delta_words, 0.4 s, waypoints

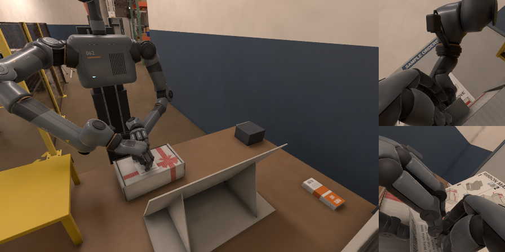R -160 474 520, 28 96 0, 96 -28 3, 0, tips 15 46 121, 24 52 125, 6 52 124, -13 51 121. L -196 461 576, 39 52 -76, -16 85 50, 23, tips 17 -38 125, 26 -77 125, 6 -77 127, -15 -71 121. Base. Camera 563, 1 50 87, 100 -2 0

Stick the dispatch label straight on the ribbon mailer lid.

R left 2 down 10 away 4 tipaway 1 tipleft 1t504516493i499486494m500492497r500500500 L left 5 up 1 away 9 close 1t500499500i500500500m500500500r500492500 B500500500
